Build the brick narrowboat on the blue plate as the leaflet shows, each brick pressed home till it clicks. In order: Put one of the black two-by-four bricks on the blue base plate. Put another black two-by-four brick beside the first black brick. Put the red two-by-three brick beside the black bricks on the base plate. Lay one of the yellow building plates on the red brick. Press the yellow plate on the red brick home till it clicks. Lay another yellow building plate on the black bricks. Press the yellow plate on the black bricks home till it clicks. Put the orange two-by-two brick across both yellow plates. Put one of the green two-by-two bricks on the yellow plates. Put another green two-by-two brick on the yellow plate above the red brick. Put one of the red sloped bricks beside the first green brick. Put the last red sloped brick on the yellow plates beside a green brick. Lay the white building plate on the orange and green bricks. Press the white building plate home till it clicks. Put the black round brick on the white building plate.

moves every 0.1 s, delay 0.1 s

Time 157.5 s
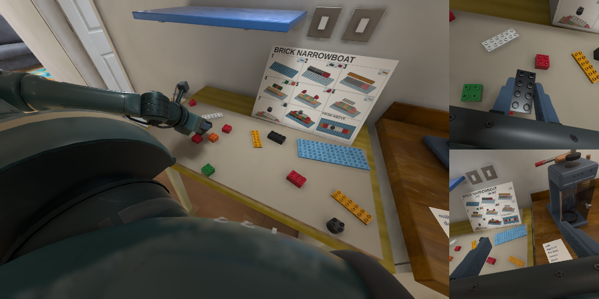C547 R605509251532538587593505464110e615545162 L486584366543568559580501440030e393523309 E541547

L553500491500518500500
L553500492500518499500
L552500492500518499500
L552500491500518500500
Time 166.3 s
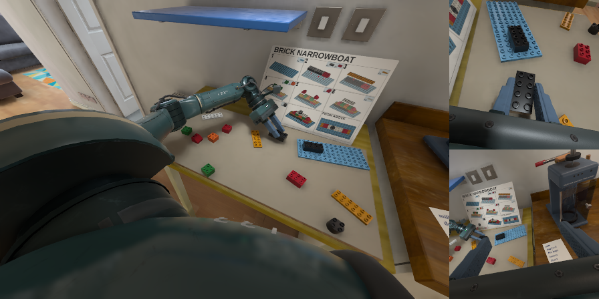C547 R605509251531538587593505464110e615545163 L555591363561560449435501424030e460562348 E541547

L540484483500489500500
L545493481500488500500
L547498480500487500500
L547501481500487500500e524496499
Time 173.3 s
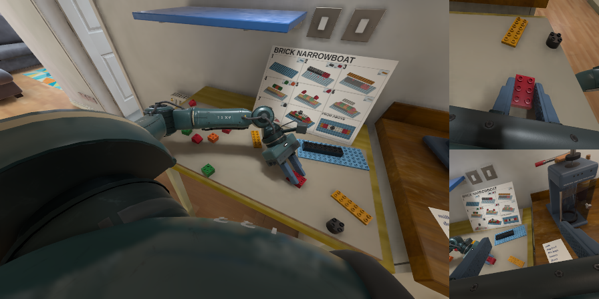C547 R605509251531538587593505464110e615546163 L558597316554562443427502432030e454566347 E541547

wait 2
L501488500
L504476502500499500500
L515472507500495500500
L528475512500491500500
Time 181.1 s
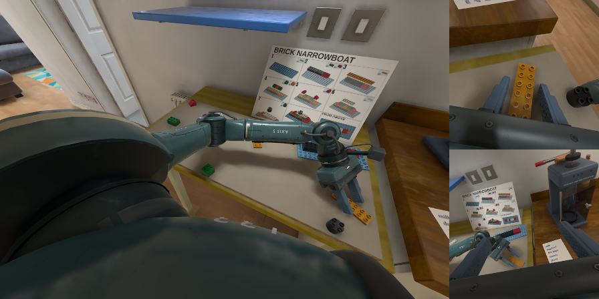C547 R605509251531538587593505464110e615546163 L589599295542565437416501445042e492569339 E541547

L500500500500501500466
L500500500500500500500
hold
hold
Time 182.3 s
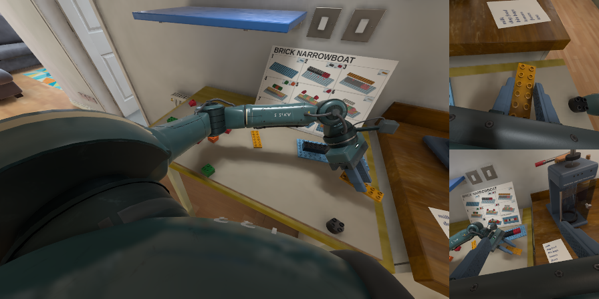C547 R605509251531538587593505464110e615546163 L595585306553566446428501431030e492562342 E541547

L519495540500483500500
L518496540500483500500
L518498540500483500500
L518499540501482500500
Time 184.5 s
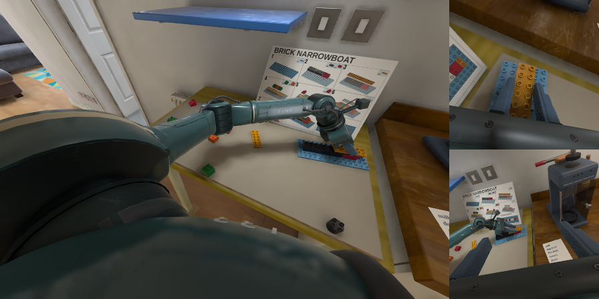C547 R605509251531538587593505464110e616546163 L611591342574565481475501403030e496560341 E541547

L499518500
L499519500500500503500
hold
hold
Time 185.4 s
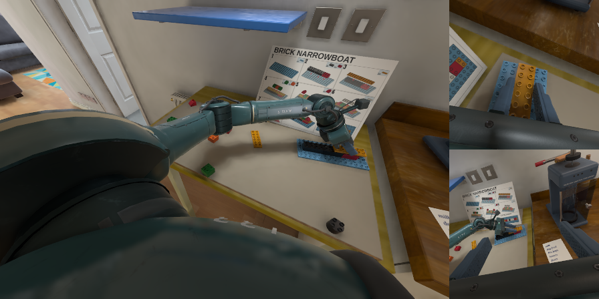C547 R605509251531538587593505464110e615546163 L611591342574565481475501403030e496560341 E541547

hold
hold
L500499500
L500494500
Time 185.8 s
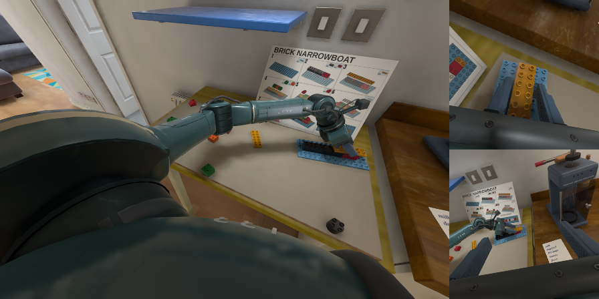C547 R605509251531538587593505464110e615546163 L610591342574565481475501403038e496560341 E541547

L499489500
L496489501
L493493502
hold
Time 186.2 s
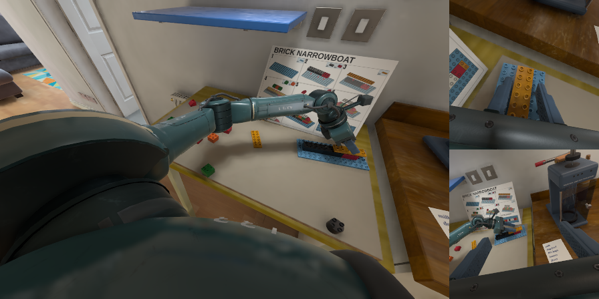C547 R605509251531538587593505464110e615546163 L610588342574565481475501403038e495558342 E541547

L499499501
hold
L500500500500500500478
hold
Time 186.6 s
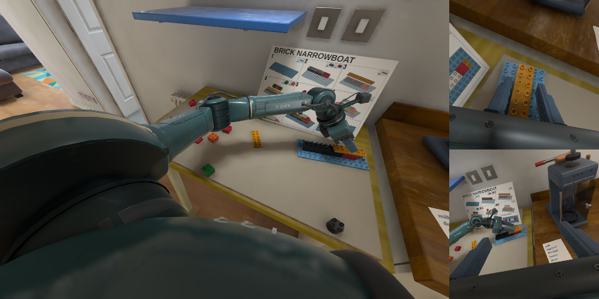C547 R605509251531538587593505464110e615546163 L608587343574565481475501403038e494558343 E541547

hold
hold
hold
hold
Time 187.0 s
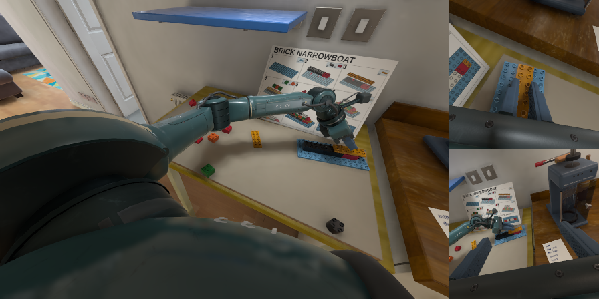C547 R605509251531538587593505464110e615546163 L608587343574565481475501403016e494558343 E541547

L500502500500500500484
L500504500
L500506500
L500508500
L500511500500500501500
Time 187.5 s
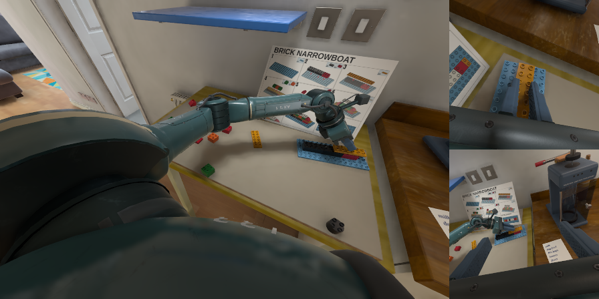C547 R605509251531538587593505464110e615546163 L608588343574565482475501403016e494558342 E541547

L499517500500500502500
L499524500500500503500
L499533500501500505500
L498535500
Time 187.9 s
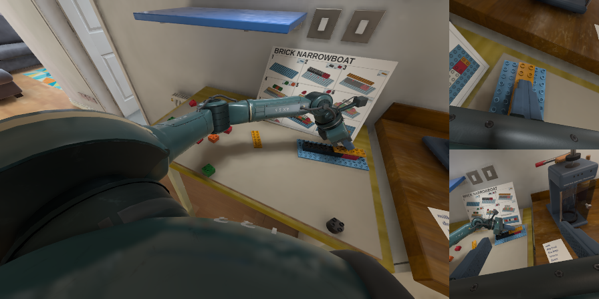C547 R605509251532537587593505464110e616546164 L609590343575564482475501403000e495560342 E541547

L498536500
hold
L498536500500500508500
hold
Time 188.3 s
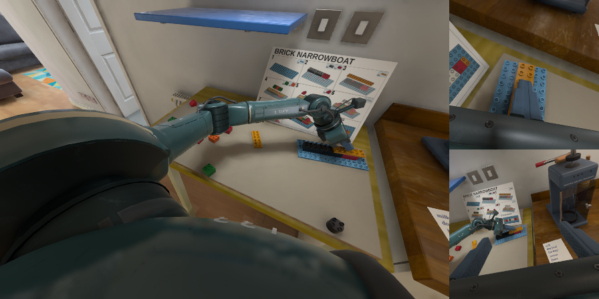C547 R605509251532537587593505464110e616546164 L610590343576563482475502403000e494560343 E541547

hold
L499522500500500506500
L499510500499500505500
L500503500499500504500
L500496500500500502540
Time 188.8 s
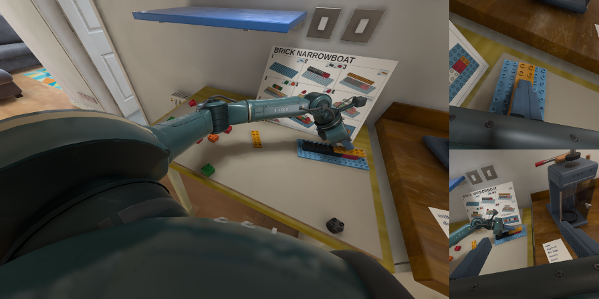C547 R605509251531538587593505464110e615546163 L609589343575564481475501403000e493560342 E541547

L499487500501500501540
L497480501501499502540
L490481504501494505535e494481508
L483485507501490508500e491478510
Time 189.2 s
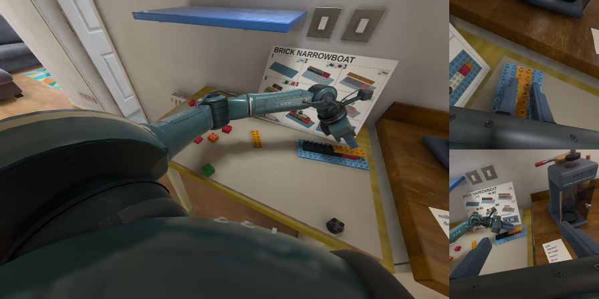C547 R605509251532538587593505464110e615545163 L608584343573566483477501403024e493556343 E541547

L480491508502487510500e489478509
L478496508501485511500e491482507
L477499507500484511500
L477501508500484510500
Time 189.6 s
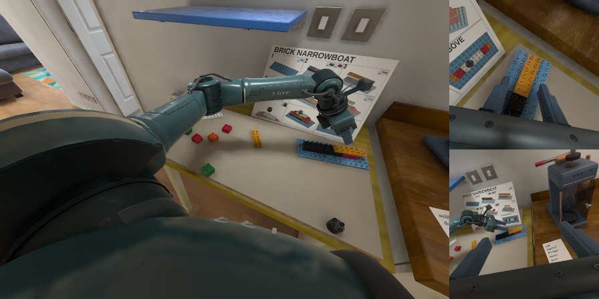C547 R605509251531538587593505464110e615545162 L598580346564576498497500400046e489547347 E541547

L476502508500484509500
L476502507499483509500
L475502507498482508500
L475502508498482507500
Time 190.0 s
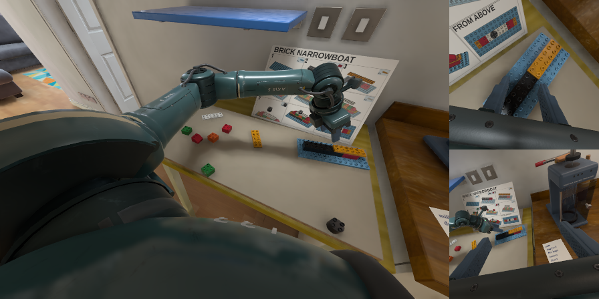C547 R605509251531538587593505464110e615545162 L588580349552584512522500403046e485543349 E541547

L474503508498482505500
L474502508498482504500
L474502507498482503500
L474502508499481502500
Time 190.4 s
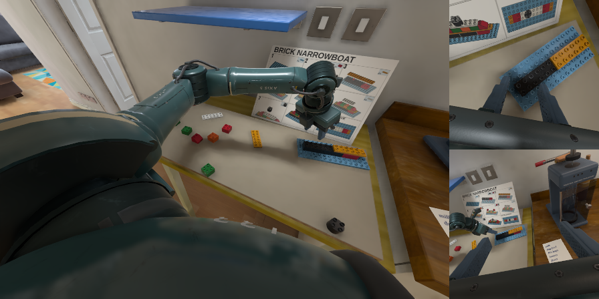C547 R605509251531538587593505464110e615545162 L577581353542588522548500412046e481541350 E541547

L474502508500481501500
L474501507500481500500
L474501507501481499500
L475502508502481499500
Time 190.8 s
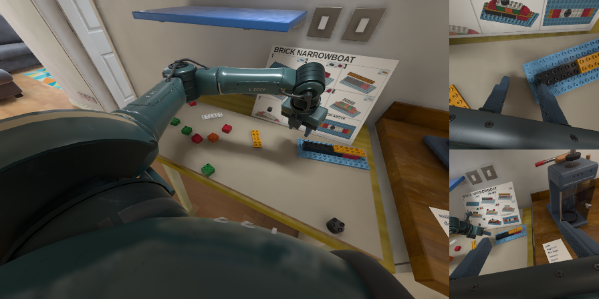C547 R605509251531538587593505464110e615545162 L565582356533588533571499430046e474540352 E541547

L475502508503482498500
L475501508504482497500
L475500508505482497500
L476500508507482497500
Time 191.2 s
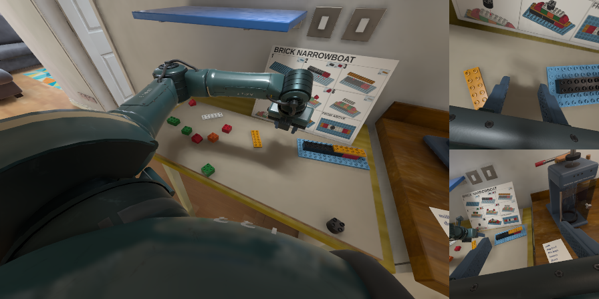C547 R605509251531538587593505464110e615545162 L554582359526585546588499452046e468541352 E541547

L476501508508483498500
L476501508508484498500e494498500
L477502508509484498500
L478502508510484498500
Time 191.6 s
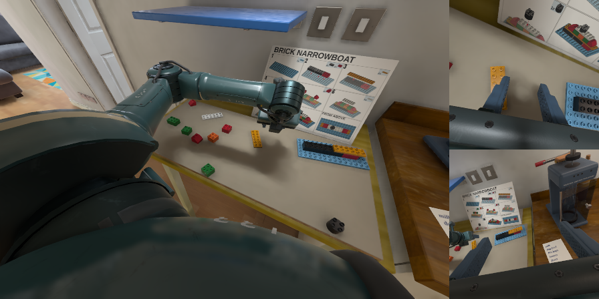C547 R605509251531538587593505464110e615545163 L543582363516578561597499476046e464541353 E541547

L479504507510485498500
L481506505509487499500e501500500
L487510504507491500500e505494500
L493512503505494500500e506495500
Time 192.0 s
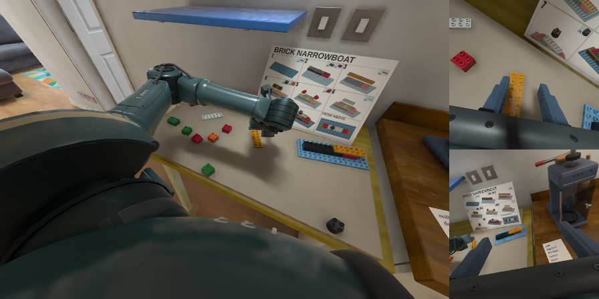C547 R605509251531538587593505464110e615545163 L535585366503568573600499497046e463542353 E541547

L497509501e504497500
hold
hold
L500500500
L500502500
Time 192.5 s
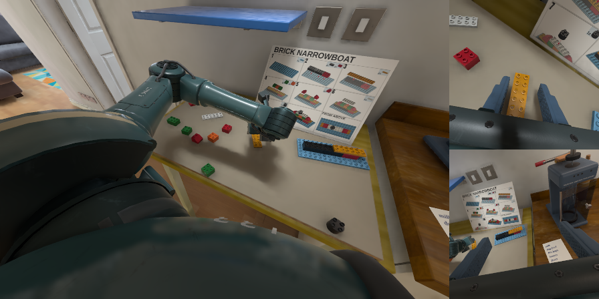C547 R605509251531538587593505464110e615545162 L534588366501566575600499500046e465540353 E541547

L499507501
L499513501
L499518501501500501500
L500520500
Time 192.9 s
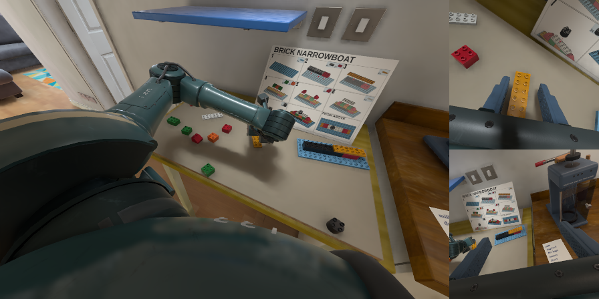C547 R605509251532538587593505464110e615545162 L533591366501566575600499500046e464542353 E541547

L500517500
L500512499
L500506499
hold
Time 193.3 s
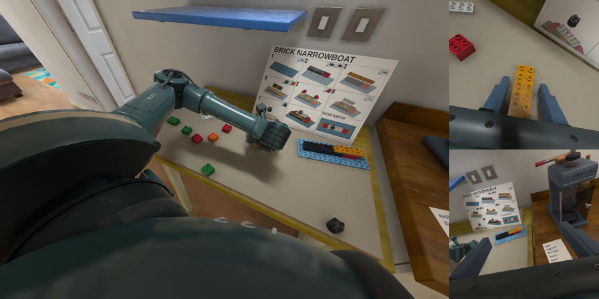C547 R605509251531538587593505464110e615545162 L533598366500565576600500500046e465545352 E541547

hold
L500500500500499500460
L500500500500499500460
L500500500500500500460
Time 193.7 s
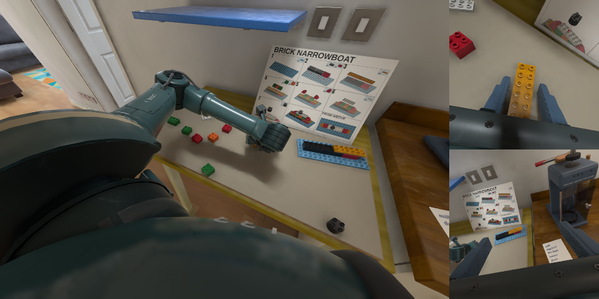C547 R605509251531538587593505464110e615545162 L533598366500565576600500501040e466546352 E541547

L500500500500500500465
hold
hold
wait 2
L501487500500501500500
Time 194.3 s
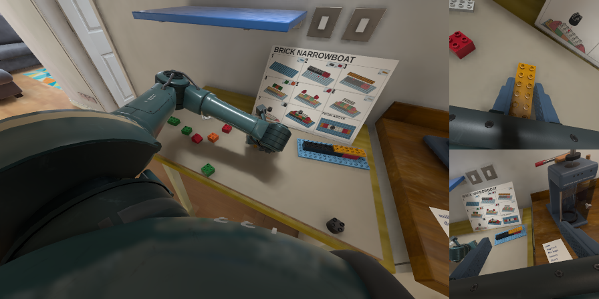C547 R605509251531538587593505464110e615545162 L533598366499565576600500501030e466546352 E541547

L503475500500503500500
L508475499500509500500
L514481498500515500500
L517487497500517500500
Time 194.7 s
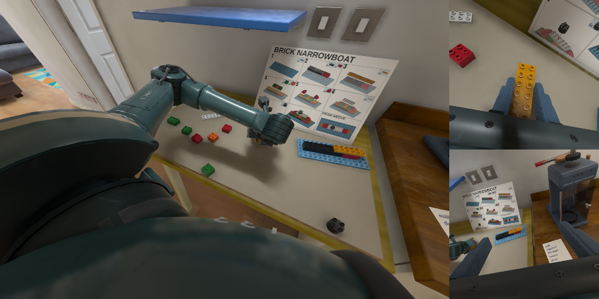C547 R605509251531538587593505464110e615545163 L535590366504566575600500494030e464542353 E541547

L519490496500518500500
L519493495500519500500e493491500
L520494495499519499500
L520496494499519500500
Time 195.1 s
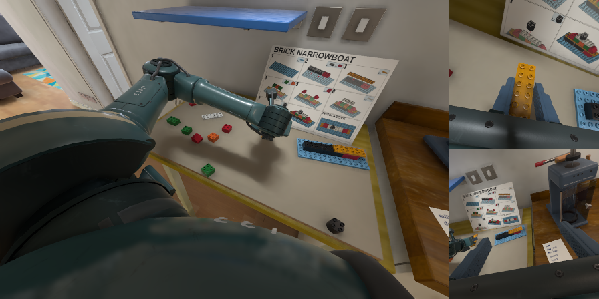C547 R605509251531538587593505464110e615545163 L543586364524565572595500468030e461539353 E541547

L521497494500518500500
L521498494500518500500
L521498494500519500500
L520498494500519499500
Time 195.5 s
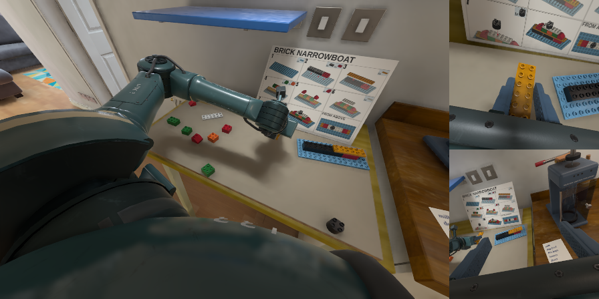C547 R605509251531538587593505464110e615545163 L552584362543566562582501443030e459538353 E541547

L520499494500518499500
L520499494500518500500e499495499
L520499493500519500500
L519498493500519500500
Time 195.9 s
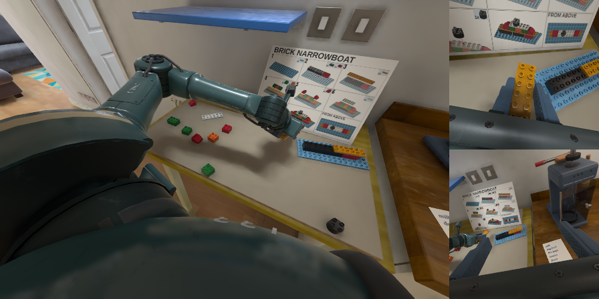C547 R605509251532538587593505464110e615545163 L561584359559566548563501422030e457537353 E541547

L519499493499518500500
L519499492499518500500
L519499492500519500500
L519499492500519500500e508492500
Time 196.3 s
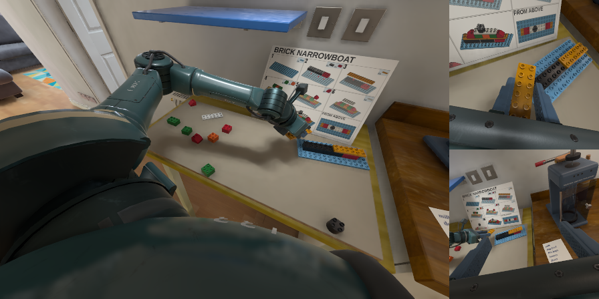C547 R605509251531538587593505464110e615545163 L569583356569566529539500408030e459535353 E541547

L519500492500519500500e512491500
Re500500501 L518501492500519500500e514492499
L518501493500518500500
L517502493501518500500
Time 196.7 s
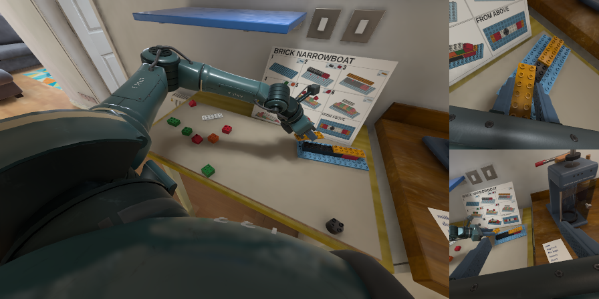C547 R605509251531538587593505464110e615546163 L578584353575566509511500401030e464532353 E541547

L516503492501519499500
L514507493500517499500
L511510494500514500500
L506512496500510500500
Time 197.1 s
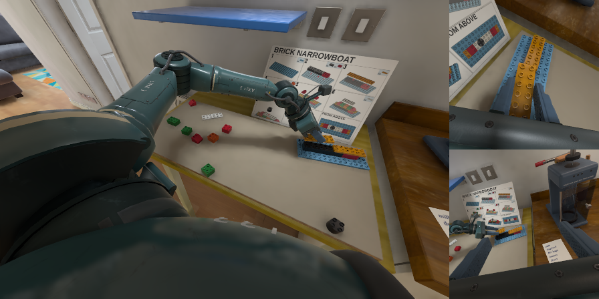C547 R605509251532538587593505464110e615545163 L585585350575566489485501401030e470536352 E541547

L503513497500507500500
L500509499
L500504500
L500500500
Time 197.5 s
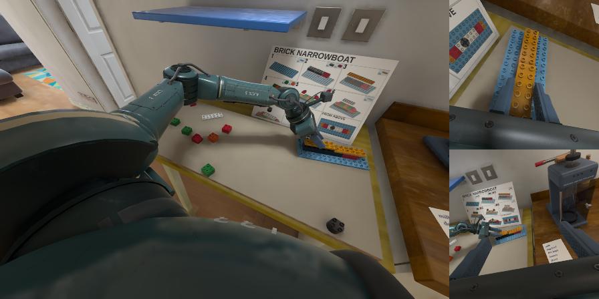C547 R605509251531538587593505464110e615545163 L587590348573566481474501403030e473542352 E541547

hold
hold
L501501500
L503502500
L503502500
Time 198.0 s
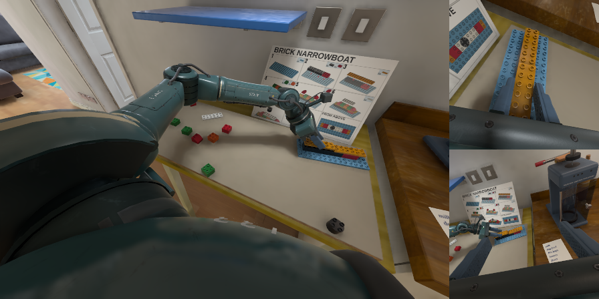C547 R605509251531538587593505464110e615546163 L587590349573566481474501403030e473542352 E541547

L502502499
L500504500
L500505500
L500506500
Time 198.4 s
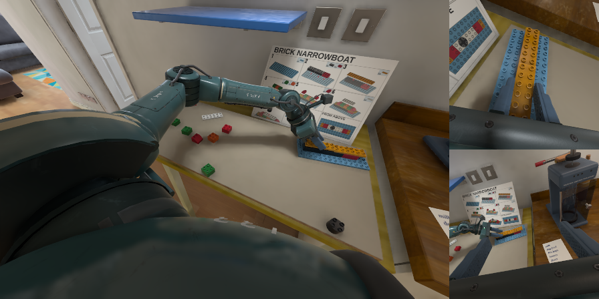C547 R605509251531538587593505464110e615546163 L588591348573566481474501403030e474543352 E541547

L499510500
L499514500
L499518500500500503500
L499519500500500503500
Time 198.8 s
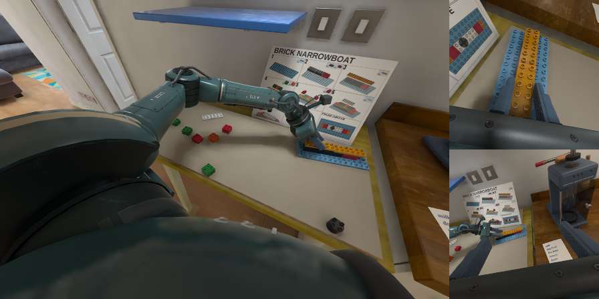C547 R605509251532537587593505464110e616546163 L588591349574565482474502403030e474544352 E541547

hold
hold
L499511500500500503500
L500505500500500502500
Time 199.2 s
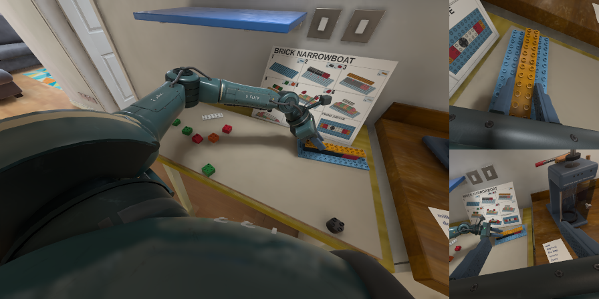C547 R605509251532537587593505464110e616546164 L588591349574564482474502403030e474544352 E541547

L500503500
L500502500499500502510
L500501500499500502508
L500500500500500501500
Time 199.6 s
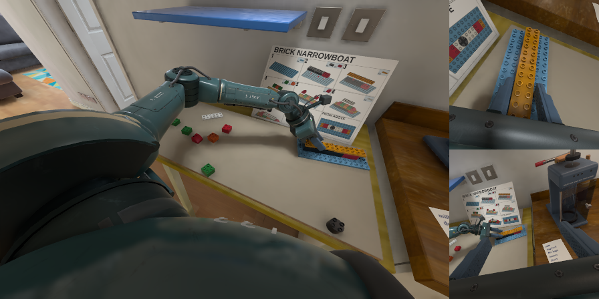C547 R605509251531538587593505464110e615545163 L588591348574565481474501403039e473544352 E541547

hold
L500499500
L500494500
L501489500
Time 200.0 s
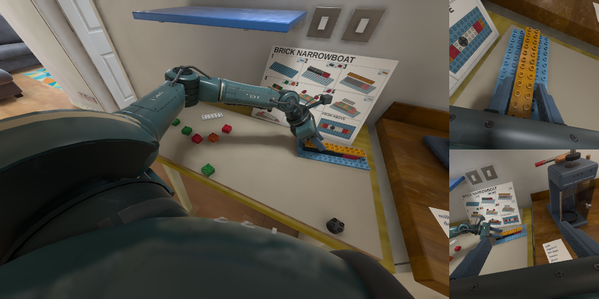C547 R605509251532538587593505464110e615545163 L588591348573565481474501403038e474543352 E541547

L504489500
L507493498
L505497499
L501499500
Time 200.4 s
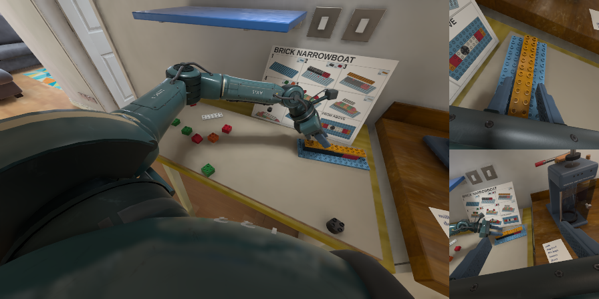C547 R605509251531538587593505464110e615545163 L590587348573565481474501403038e475542352 E541547

hold
L500500500500500500478
hold
hold
hold
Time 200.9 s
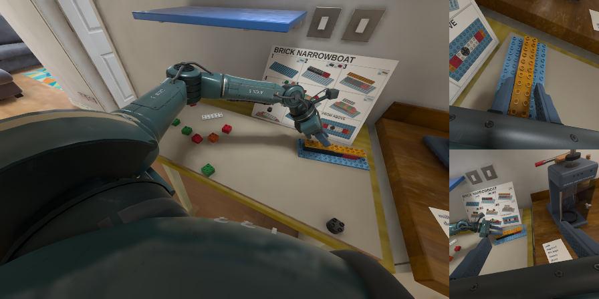C547 R605509251531538587593505464110e615545163 L590587348573565481474501403029e475541351 E541547

hold
hold
L500501500500500500484
L500503500
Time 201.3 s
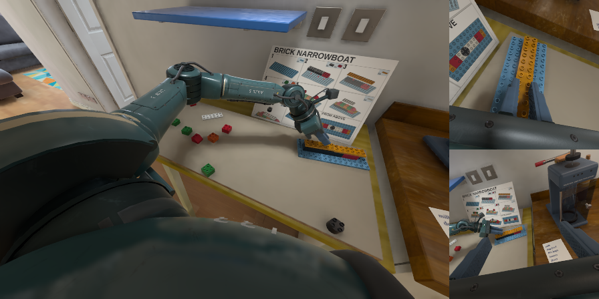C547 R605509251531538587593505464110e615546163 L590587348573565481474501403016e475541351 E541547

L500505500
L500507500
L500508500
L500512500501500501500
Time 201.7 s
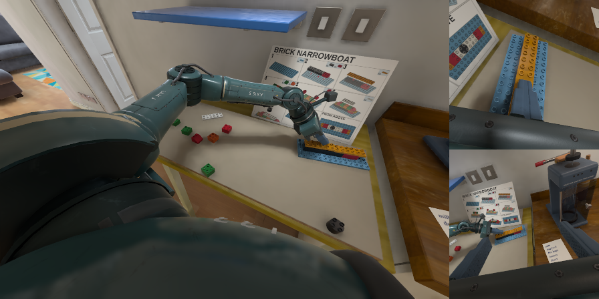C547 R605509251531538587593505464110e615546163 L590589348573565481474501403000e475542351 E541547

L499520500501500503500
L499528500500500504500
L499535500500500505500
L499535500
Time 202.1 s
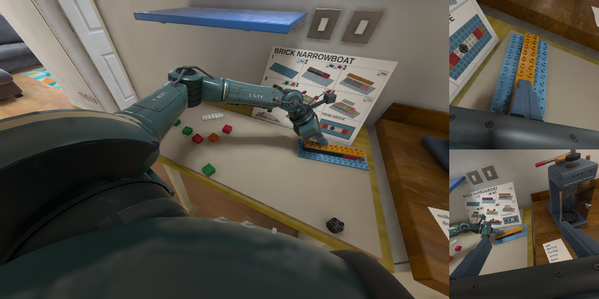C547 R605509251532537587593505464110e616546164 L590590349574564482475502403000e476544352 E541547

hold
hold
hold
L499522500500500506500
L499510500499500504500
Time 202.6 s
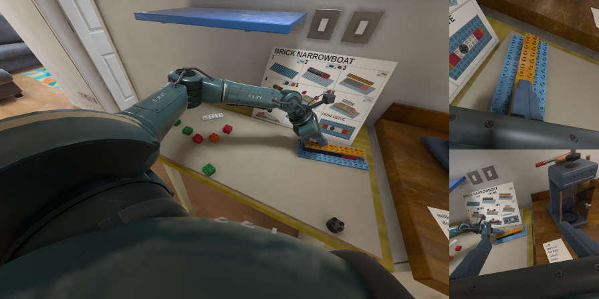C547 R605509251532537587593505464110e616546164 L591590349575564482475503403000e476544352 E541547

L500503500
L500496500500500502540
L500488500501500501540e502487501
L497481501501501500540
